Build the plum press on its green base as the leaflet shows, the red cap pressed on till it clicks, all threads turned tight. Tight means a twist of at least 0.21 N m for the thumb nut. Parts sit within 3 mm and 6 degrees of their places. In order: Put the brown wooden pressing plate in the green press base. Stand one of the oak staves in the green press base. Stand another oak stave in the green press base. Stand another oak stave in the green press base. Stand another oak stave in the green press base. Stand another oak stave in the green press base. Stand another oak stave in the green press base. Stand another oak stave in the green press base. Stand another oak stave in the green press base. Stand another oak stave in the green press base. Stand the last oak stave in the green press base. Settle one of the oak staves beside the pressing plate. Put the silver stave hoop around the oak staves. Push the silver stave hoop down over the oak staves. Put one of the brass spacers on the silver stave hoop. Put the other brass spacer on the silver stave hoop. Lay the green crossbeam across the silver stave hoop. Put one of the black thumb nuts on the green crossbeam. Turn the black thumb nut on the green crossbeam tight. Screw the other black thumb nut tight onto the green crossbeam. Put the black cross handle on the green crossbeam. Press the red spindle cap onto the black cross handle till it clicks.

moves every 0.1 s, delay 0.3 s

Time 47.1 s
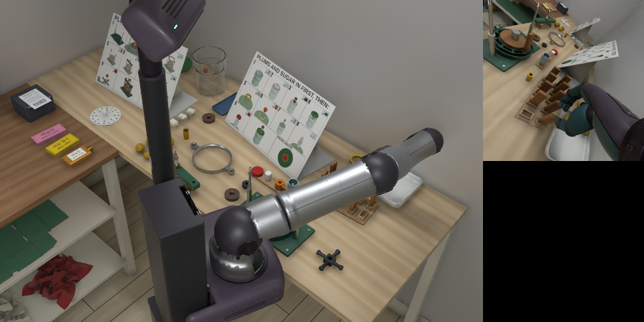C543 R613812562500600500422500563019t515530624i523564625m506564625r490540566l478539559e583731483

hold
hold
R500509499
R500518500500499499500
R500521500
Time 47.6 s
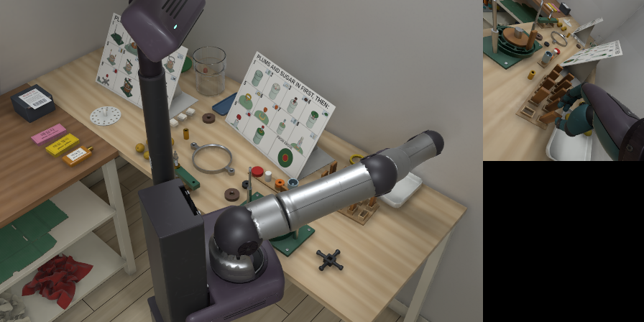C543 R613813561500600500422500563019t515530624i523564625m506564625r490540566l478539559e583732484

R499517500
R499509499
R499504499
hold
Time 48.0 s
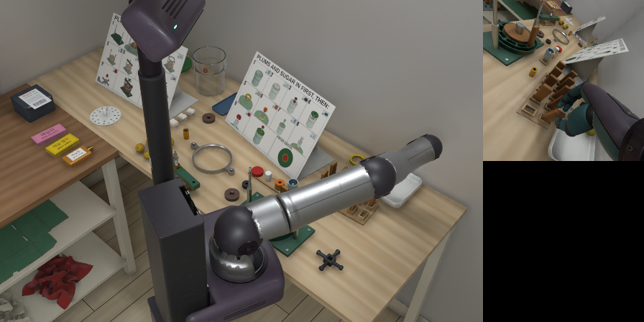C543 R613819562500600500422500562019t515530624i523564625m506564625r490540566l478539559e583736485

hold
hold
Rt500504501i498498500m499497500
hold
Rt500504500i499498500m499497499
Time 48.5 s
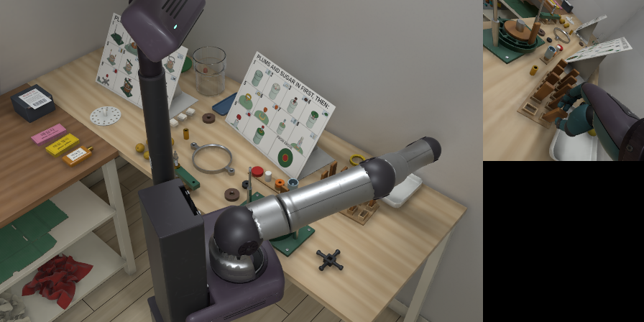C543 R613820562501600500422501562019t515530624i523564625m506564625r490540566l478539559e583737485

Rt501506499i500498500m499496499
Ri500498500m499496499
Ri500498500
Rt500503500i500497500m499496499
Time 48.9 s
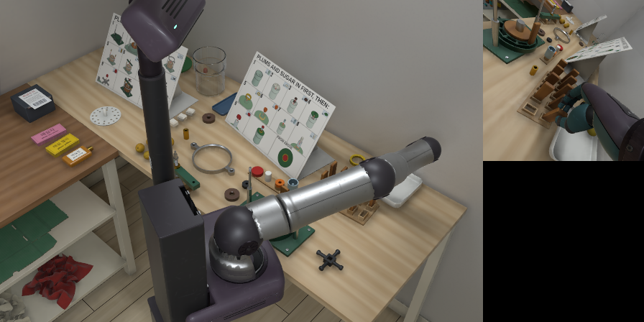C543 R613820562501600500422501562012t515535625i522562625m505560625r490540566l478539559e583737485

Rt500505499i500497499
Rt500507499i499496499
Rt500508498i499496499
Rt499508498
Rt499506498
hold
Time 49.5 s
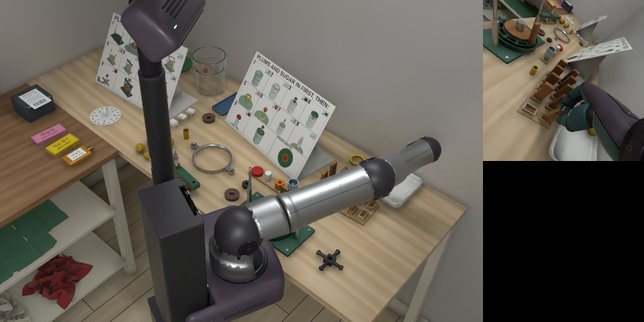C543 R613820562501600500422501562006t515537625i521559626m503558625r490540566l478539559e583736485

hold
R499486499
R499470499500501500500
R496452498500503500500
R491441498500507500500
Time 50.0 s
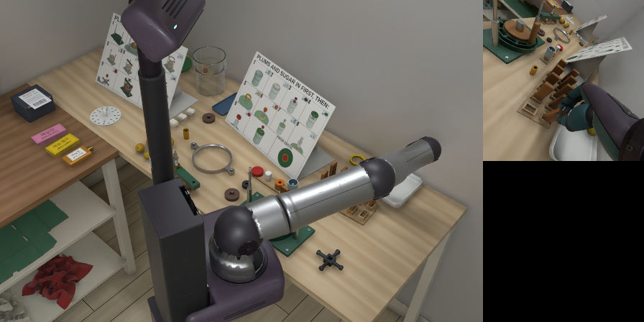C543 R613820562501600500422501562007t515537625i521559626m503558625r490540566l478539559e583736485

R482437497500511500500
R473438497500514500500
R460445497500517501500
R450454497500520501500
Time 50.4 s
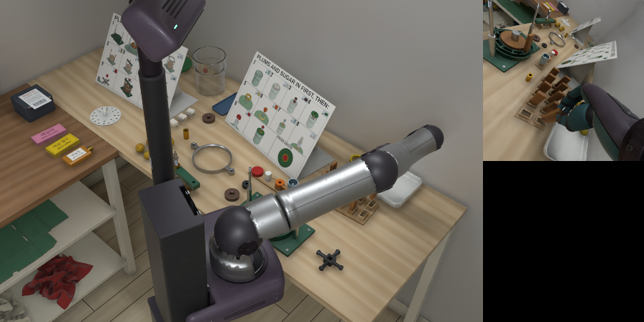C543 R611804562501600500425501567007t515537625i521559626m503558625r490540566l478539559e582723481

R441466497500522501500
R435476497500523501500
R431486496499523501500
R430492496499523501500
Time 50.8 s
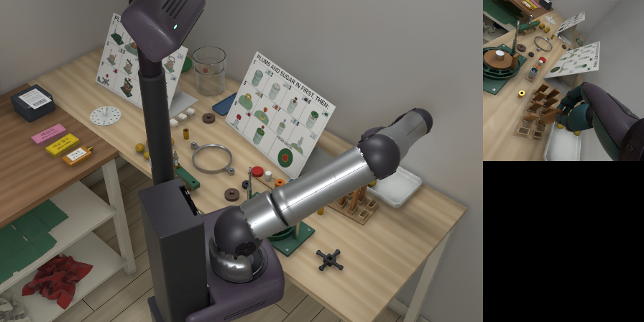C543 R597788561500600500440501580007t515537625i521559626m503558625r490540566l478539559e575703471

R429496496500523500500
R429499496500523500500
R429500496500522500500
R430501496500522501500
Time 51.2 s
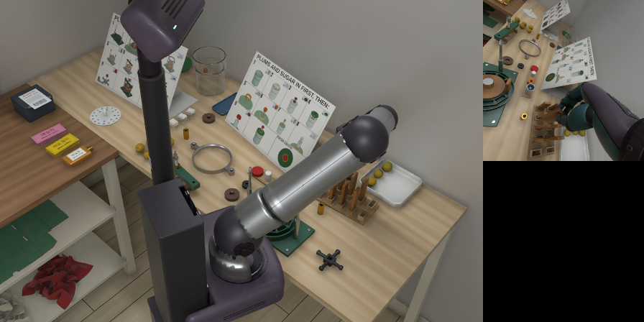C543 R576785561500600499462501592007t515537625i521559626m503558625r490540566l478539559e563687467

R430501496500522501500
R431501496500522500500
R435500497500521500500
R442499497500519500500
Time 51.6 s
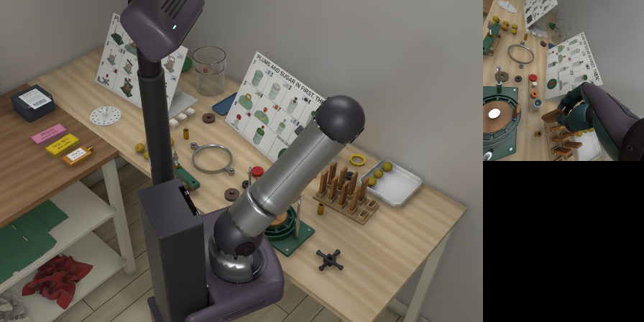C543 R554785560499600499485501599007t515537625i521559626m503558625r490540566l478539559e549675468

R452501497500516500500
R468507497
R483511498500506500500
R494511498
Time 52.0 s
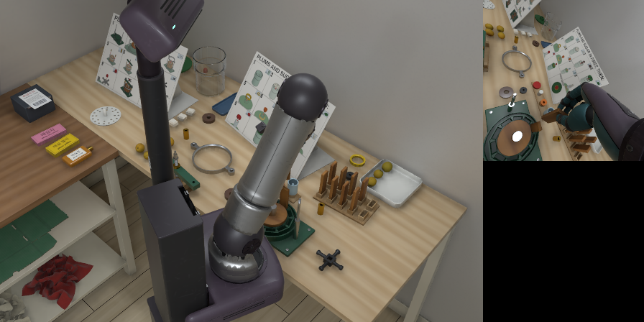C543 R535786559498600498507502600007t515537625i521559626m503558625r490540566l478539559e529667474

hold
hold
hold
hold
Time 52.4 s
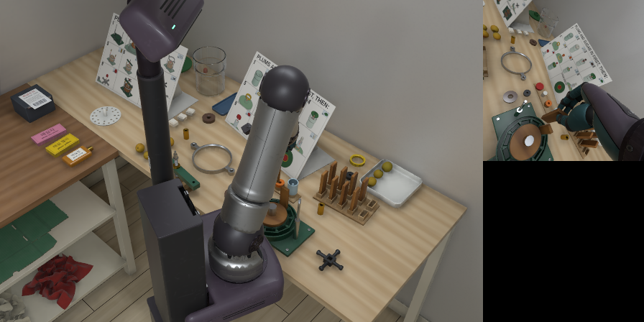C543 R531789559498600499512502599007t515537625i521559626m503558625r490540566l478539559e525667478

R498504498501496499500
R497510497501493498500
R498523496501493498500
R498536497
R499546498
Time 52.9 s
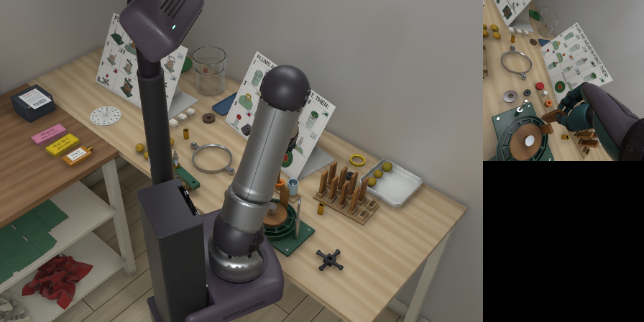C543 R530789559498600499511502599007t515537625i521559626m503558625r490540566l478539559e526667478

R499549499
R500543499
R499534499
R499526498
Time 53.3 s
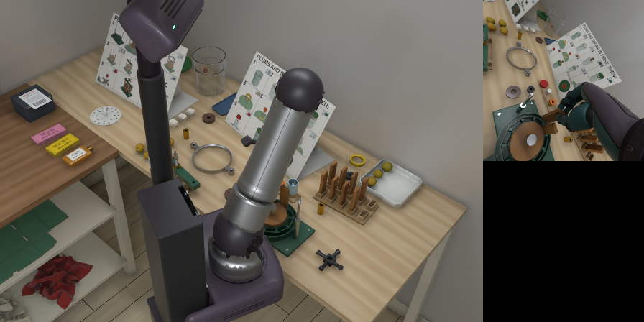C543 R530801559500600499505501600007t515537625i521559626m503558625r490540566l478539559e537675487

R499521498
R500519498
R500517499
R499512499
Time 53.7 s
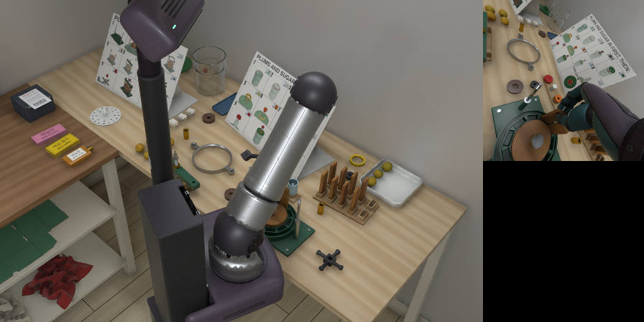C543 R530812559500600499505501600007t515537625i521559626m503558625r490540566l478539559e544682493

R499506499
hold
hold
Rt499501499i500497499m500498499
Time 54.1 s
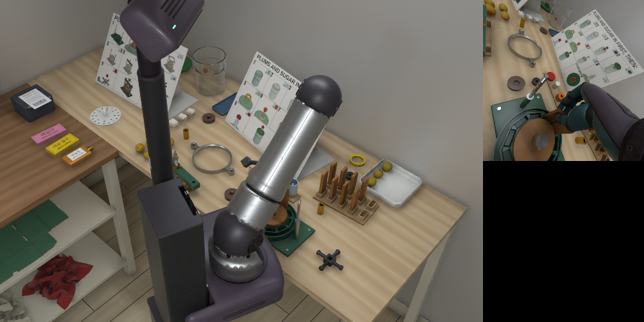C543 R530817559500600499505501600007t515537625i521559626m503558625r490540566l478539559e546686496

R500498499t500501500i500499500m500499500
R502486499500498500500t500499500i500501500m500501500
R506473499499496499500t500498500i500504500m500504500
R516469499495492497500t500496500i499506500m499506500
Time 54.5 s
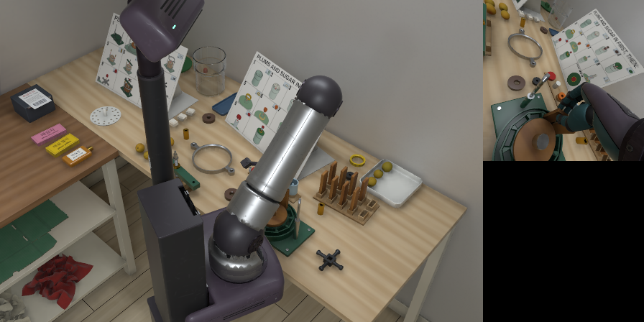C543 R530817559500600499505501600008t514536625i521559625m503558624r490540566l478539559e546686496

R526473499492488494500t500493499i501506500m501506500
R536482499489484493500t501495500i502502500m502502501
R542488499488482493500
R548493499489480494500m502499500
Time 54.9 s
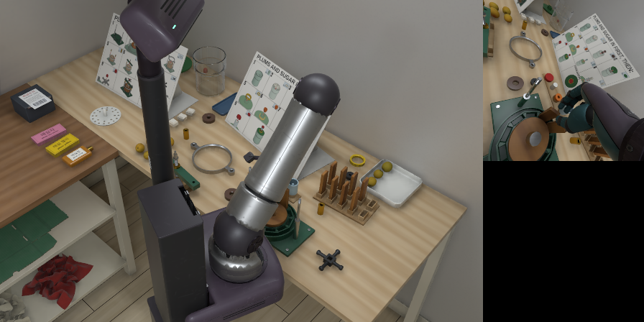C543 R534810559503600496498504600017t514532625i521564626m503563625r490540566l478539559e542680491

R552495498491479497500i501499500m501500500
R555496497495478500500
R558496496498478503500
R558496496502478506500
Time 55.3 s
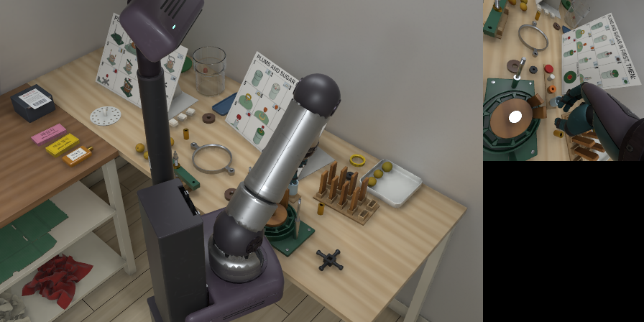C543 R548807559512598485478517596020t515529625i523564625m506563625r490540566l478539559e546680487

R557496496505479508500
R556496496507479509500
R555496496507479509500
R555497496507479508500
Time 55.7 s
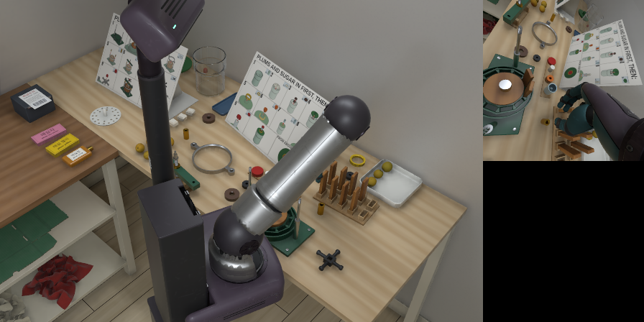C543 R566806558510599487455516588020t515529625i524564625m506564625r490540566l478539559e564691478

R555500496507479507500
R554507496506479505500
R549515496504479504500
R535521496502485502500
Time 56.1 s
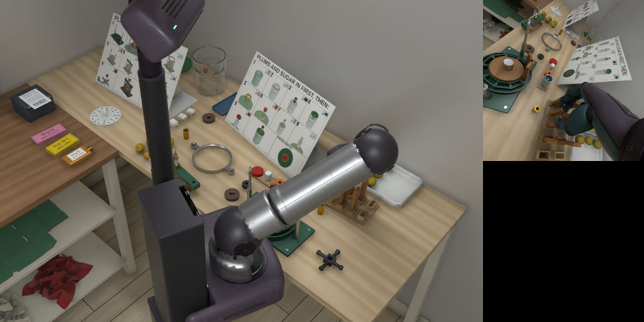C543 R583805558503600496435505576020t515529625i524564625m506564625r490540566l478539559e577706470

R519523497501491501500
R507517498
hold
hold
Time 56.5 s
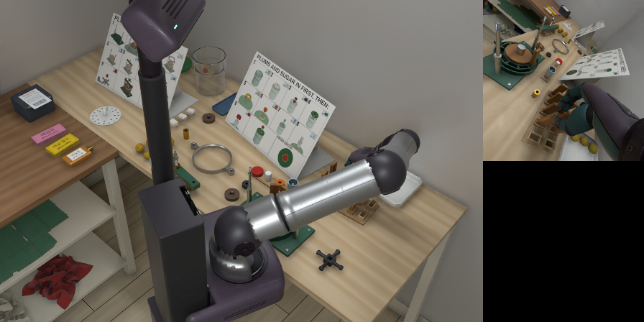C543 R596811557500600500422500563020t515529625i524564625m506564625r490540566l478539559e583720472

hold
hold
hold
R499510499
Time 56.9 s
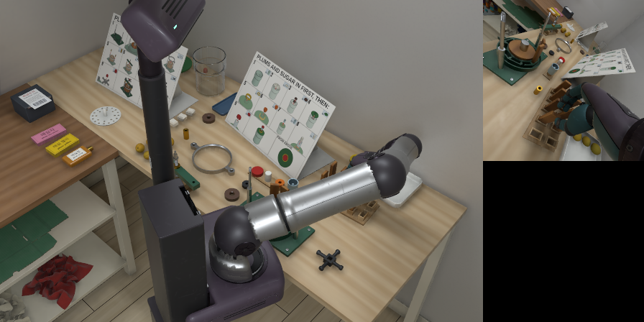C543 R596813557500600500422500562020t515529625i524564625m506564625r490540566l478539559e584722473

R499519499500501500500
R500522498
R500517499
R500510499
hold
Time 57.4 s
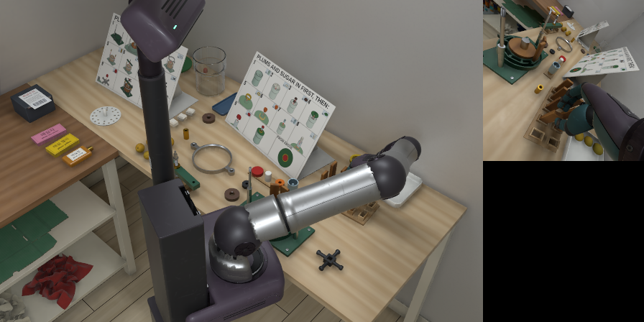C543 R596818557500600500422500563020t515529625i524564625m506564625r490540566l478539559e584724474

hold
hold
hold
Rt500505500i498498500m499496499
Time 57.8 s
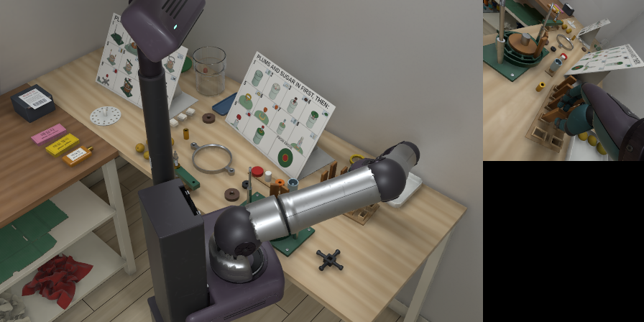C543 R597820557500600500422500563020t515529625i524564625m506564625r490540566l478539559e585726474

hold
Rt500506500
Rt500506499i499498500m499497499
Ri500497500m499497500
Rm499497500
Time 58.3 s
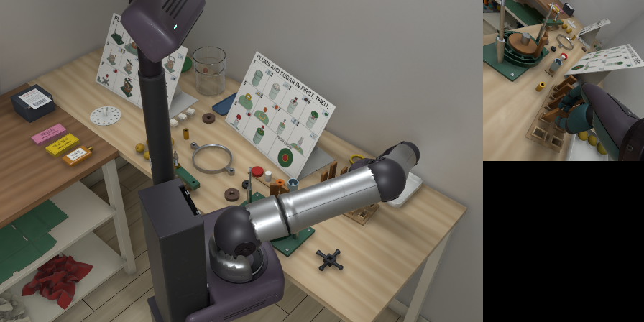C543 R597820557500600500422500563012t515534625i522562625m505560624r490540566l478539559e585726474

Rt500503499i500496499m500497499
Rt500505499i499495499m500496499
Rt500507499
Ri499495498
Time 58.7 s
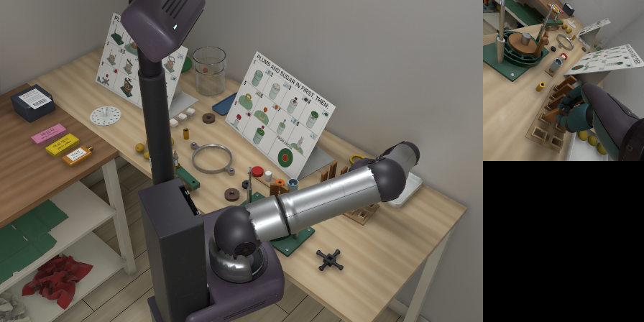C543 R597820557500600500422500563008t515536625i522559626m504558625r490540566l478539559e585726474

Rt500509498i500495498
hold
hold
R499484499
R499468499500499500500
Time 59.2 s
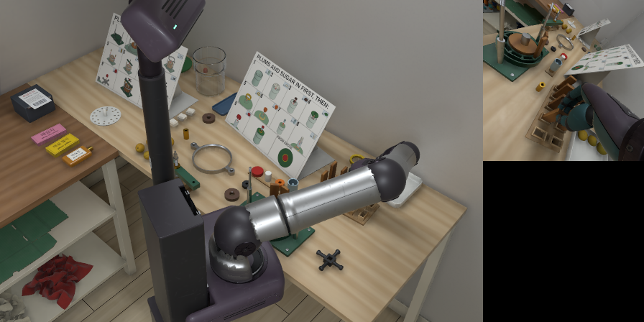C543 R597820557500600500422500563006t515537625i521558625m504557625r490540566l478539559e585726474

R498449499500496500500
R494438498500493500500
R485435497499488500500
R473440495499483500500
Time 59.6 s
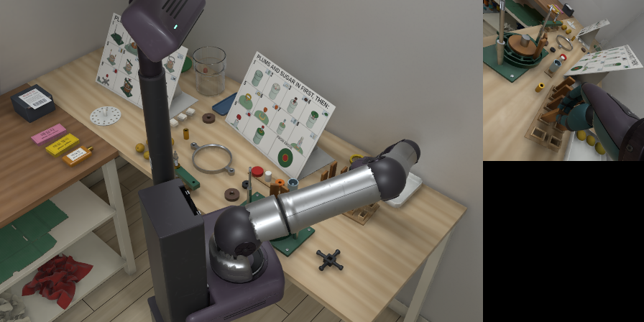C543 R597817557500600500422500563006t515537625i521558625m504557625r490540566l478539559e584724473

R460453492499479500500
R450467491499476500500
R444479489499475500500
R441487489499475500500
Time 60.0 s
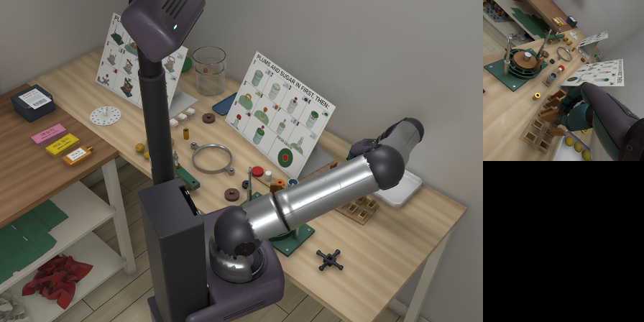C543 R592796556500600500414500552006t515537625i521558625m504557625r490540566l478539559e579711472

R440491489499475500500
R439492489499475500500
R439492489499474500500
R439492488499474500500
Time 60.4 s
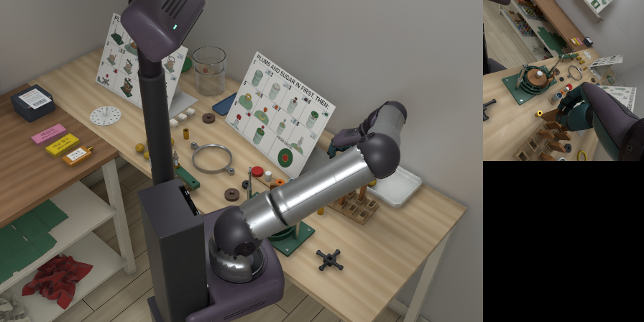C543 R575789553501600499404501527006t515537625i521558625m504557625r490540566l478539559e576704473

R439492488499474500500
R442494489499476500500e491492512
R458502491499483500500
R476510494
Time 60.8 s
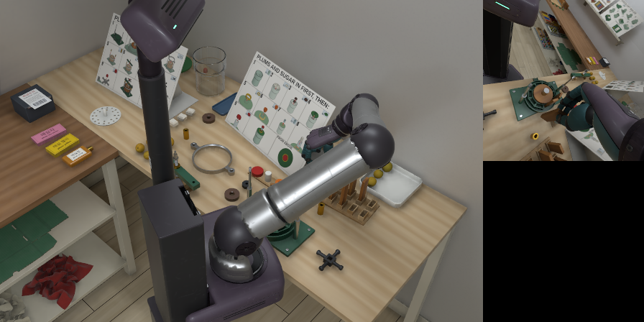C543 R556787550502600498400502499006t515537625i521558625m504557625r490540566l478539559e572699475

R490511497500496500500
hold
hold
hold
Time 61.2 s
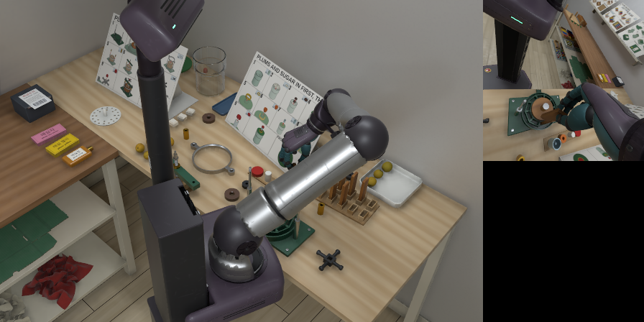C543 R543788548502600498402502481006t515537625i521558625m504557625r490540566l478539559e571699478

hold
R501500497503496500500
R502501495506493499500
R502505495
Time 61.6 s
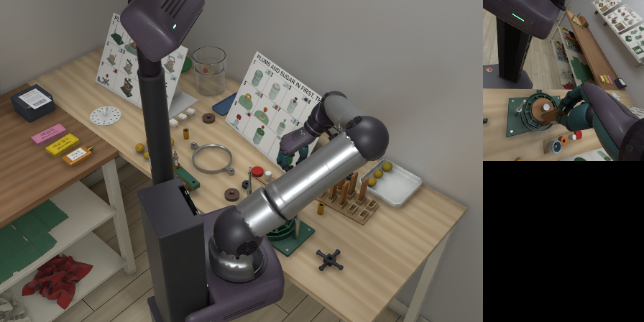C543 R543789548503600498402502480006t515537625i521558625m504557625r490540566l478539559e571700479

R501510496
R500523498501498500500
R500536499
R499546499
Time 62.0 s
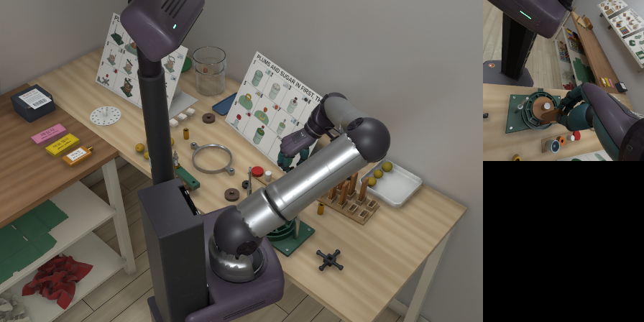C543 R543791547503600503403504475006t515537625i521558625m504557625r490540566l478539559e572700477

R499549499
R499542498
R500533498
R500525498
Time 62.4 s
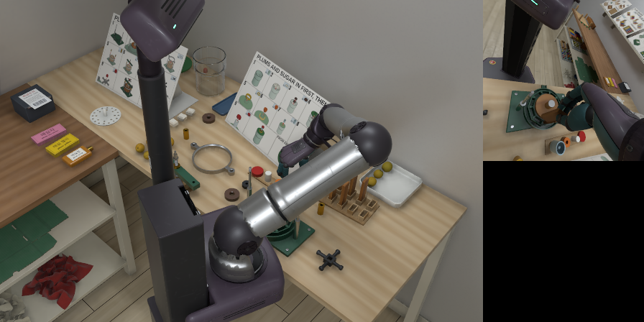C543 R543803547503600503403503474006t515537625i521558625m504557625r490540566l478539559e574707481

R499521499
R500519499
R499517499
R500512498
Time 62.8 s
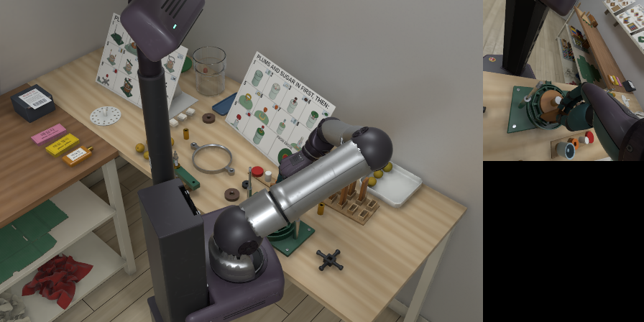C543 R543813547503600503404504474006t515537625i521558625m504557625r490540566l478539559e576712484

hold
hold
hold
Rt499501499i500496499m500498499
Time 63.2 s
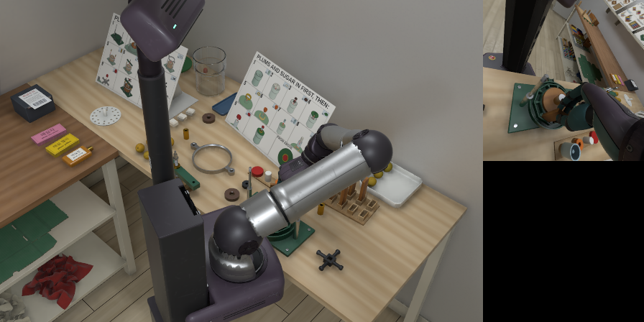C543 R543817547503600503403504474006t515537625i521558625m504557625r490540566l478539559e577715485

R500498499t500501500i500499500m500499500
R502486500501501500500t500499500i500501500m500501500
R506473501500504500500t500498500i500504500m500504500
R519470505500510500500t500496500i499506500m499506500
R533475510500516500500t500493499i501507500m501507500
R546485514500521501500t500495499i502503500m502503500
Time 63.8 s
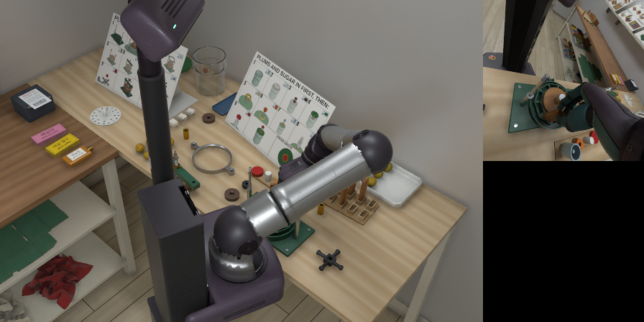C543 R544816548503600503403504475009t515535626i522558625m504558625r490540566l478539559e577713484

R553492517500523501500t500498499
R555497517499524501500
R555500517499524501500m501500500
R556500517500524501500
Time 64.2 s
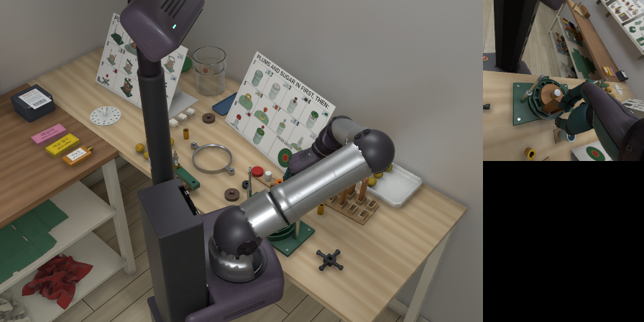C543 R554809551503600503400503491021t515529625i523565625m505564625r490540566l478539559e578712480

R556501517500524501500
R556501517500523501500
R555501517500523500500
R556501517500524500500
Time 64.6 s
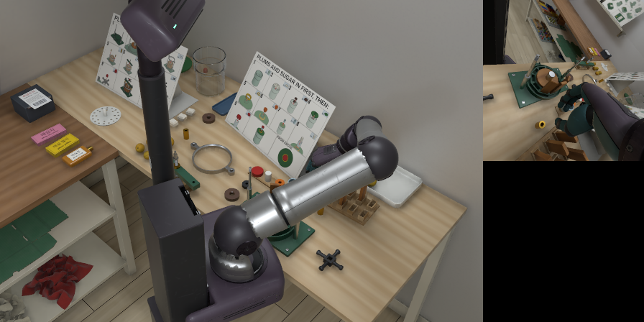C543 R571809557502600501402502517020t515529624i523564625m506564625r490540566l478539559e580717479

R556501517500524500500
R556500517501524501500
R552502516501523501500
R538508511500517500500
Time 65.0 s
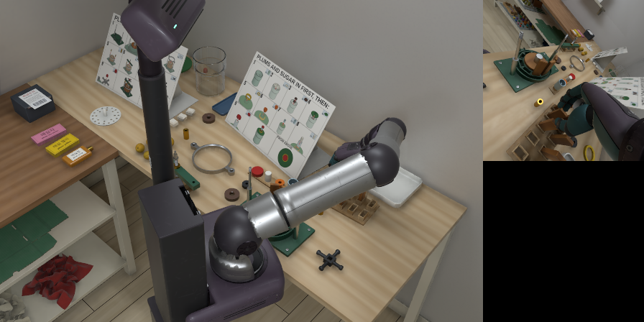C543 R589809563501600500409501542020t515529624i523564625m506564625r490540566l478539559e581723481

R522513506
R508512502
hold
hold
